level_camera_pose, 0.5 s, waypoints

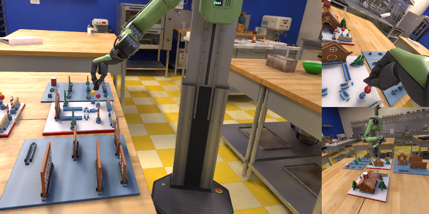R -244 338 1106, -19 98 -1, -85 -15 50, 1, tips 15 39 124, 23 54 126, 7 55 125, -10 43 56. Base. Camera 471, 3 36 93, 100 -8 0
R439585526481598499415485550001t500500500i500500500m500500500r500500500 B500500500

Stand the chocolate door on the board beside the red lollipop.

R437597515500600509427494568000t502520492i498489496m499490495
